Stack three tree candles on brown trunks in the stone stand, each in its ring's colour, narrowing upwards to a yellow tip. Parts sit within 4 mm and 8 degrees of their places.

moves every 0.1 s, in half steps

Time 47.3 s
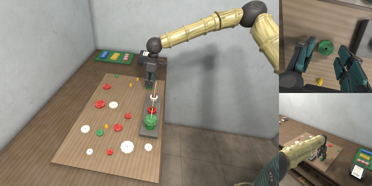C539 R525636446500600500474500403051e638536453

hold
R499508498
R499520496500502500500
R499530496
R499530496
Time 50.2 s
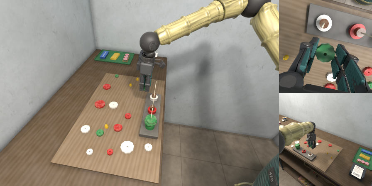C539 R515617410500600501479501402039e626523441

R477452408498496501500e468468461
R482454404498496501500e468470461
R488456404500494500500e472468462
R502466402e479468463
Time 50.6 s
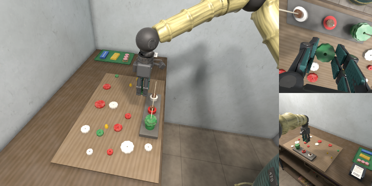C539 R512608389500600501482501402039e619515433

R517474401498496501500e487470466
R532484406e497472471
R539492418e502476478
R536500439499498498500e503482486
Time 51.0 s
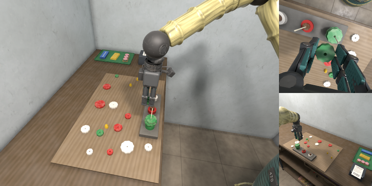C539 R519605370499600501484500401039e618509426

R529502459e503488490
R519502473
R511500485
R505500491
